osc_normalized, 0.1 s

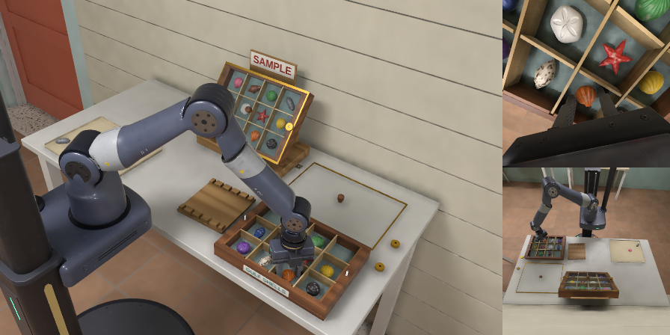R 296 -473 827, 0 0 -100, 75 -66 0, 42. Base. Camera -460 -880 1840, 64 47 -61, 61 -79 3

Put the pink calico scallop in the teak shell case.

[0.005, 0.003, 0.070, 0.000, 0.000, 0.000, 0.24, 0.000, 0.000, 0.000]
